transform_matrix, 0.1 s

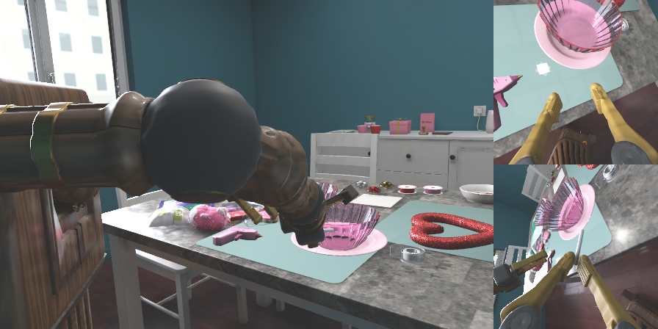R 542 111 898, 27 81 -52, 7 -55 -83, 5. L 475 307 877, 59 5 -81, 56 -74 36, 50. Camera 368 -593 1152, 8 98 -16, 99 -9 -5
right matrix: 0.961 0.073 0.267 0.542 -0.184 -0.553 0.813 0.111 0.207 -0.830 -0.518 0.898; gripper: 0.005
left matrix: 0.579 0.564 0.589 0.475 0.669 -0.741 0.051 0.307 0.465 0.365 -0.807 0.877; gripper: 0.050

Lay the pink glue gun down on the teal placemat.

right matrix: 0.961 0.073 0.268 0.542 -0.184 -0.554 0.812 0.110 0.208 -0.829 -0.519 0.897; gripper: 0.000
left matrix: 0.572 0.619 0.538 0.428 0.633 -0.751 0.191 0.355 0.522 0.231 -0.821 0.867
